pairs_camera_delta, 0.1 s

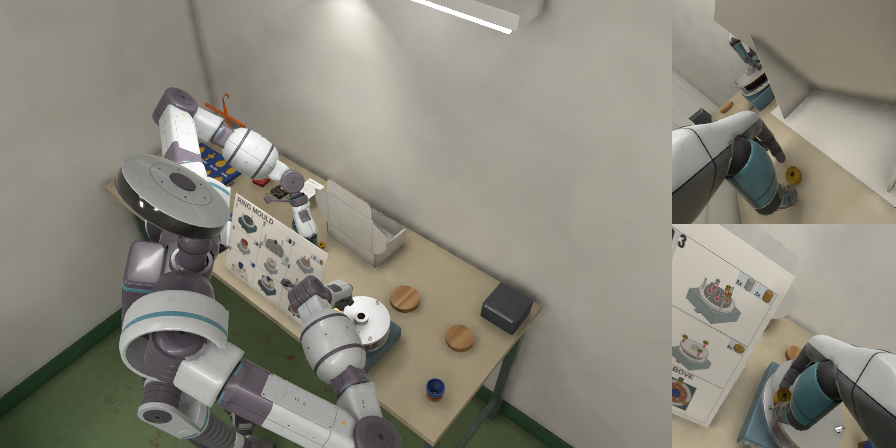R 3 267 1822, 5 68 74, 72 -53 44, 10, tips 21 36 154, 24 78 156, 9 55 88. L -105 85 2129, 4 69 72, -49 -62 62, 25, tips 21 -26 153, 22 -89 155, 9 -54 93. Base. Camera 2440, -4 -69 -72

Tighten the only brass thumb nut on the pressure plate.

R: position x=-1 y=+0 z=+0 rotation rx=-0.1 ry=+0.0 rz=+0.1 grip=+5 thumb thumb_x=+1 thumb_y=-4 thumb_z=-1 index index_x=-1 index_y=+5 index_z=+0 middle middle_x=+0 middle_y=+0 middle_z=-1 | L: position x=+0 y=+0 z=+0 grip=+1 thumb thumb_x=+0 thumb_y=+0 thumb_z=+0 index index_x=+0 index_y=+0 index_z=+0 middle middle_x=+0 middle_y=+0 middle_z=+0 | base forward=+0 left=+0 turn_left=+0.0
